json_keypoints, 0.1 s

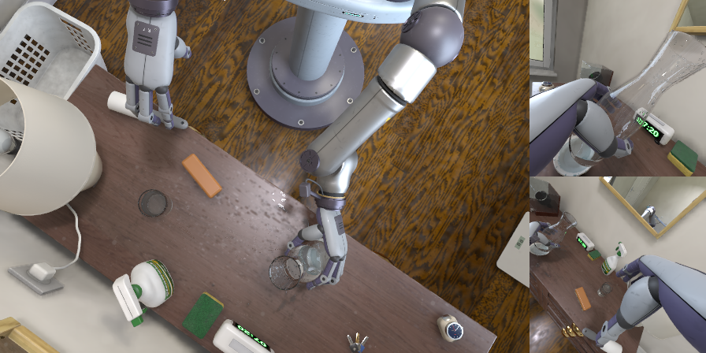R 557 -200 1095, 0 0 -100, 100 0 0, 106, tips 16 -12 136, 28 115 137, 5 116 138, -18 116 134. L 796 122 852, 75 -38 -54, -56 -80 -23, 66, tips 16 -10 136, 26 -93 138, 6 -92 138, -16 -95 134. Camera 739 7 1715, -13 -3 -99, -29 96 1
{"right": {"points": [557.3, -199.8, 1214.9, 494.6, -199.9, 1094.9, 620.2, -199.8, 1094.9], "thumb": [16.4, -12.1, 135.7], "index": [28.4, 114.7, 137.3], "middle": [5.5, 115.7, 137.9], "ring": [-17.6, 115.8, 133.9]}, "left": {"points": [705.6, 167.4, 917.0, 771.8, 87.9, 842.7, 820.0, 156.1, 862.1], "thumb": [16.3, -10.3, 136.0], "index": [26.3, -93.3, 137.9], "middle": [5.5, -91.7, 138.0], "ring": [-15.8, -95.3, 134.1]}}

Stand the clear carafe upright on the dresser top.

{"right": {"points": [557.2, -199.9, 1215.0, 494.4, -200.0, 1094.9, 620.0, -199.9, 1095.0]}, "left": {"points": [715.8, 132.6, 902.7, 792.0, 51.9, 845.0, 829.7, 111.2, 855.4], "thumb": [19.6, -46.0, 129.4], "index": [25.4, -74.9, 136.8], "middle": [5.5, -79.3, 135.8], "ring": [-15.9, -90.3, 133.9]}}
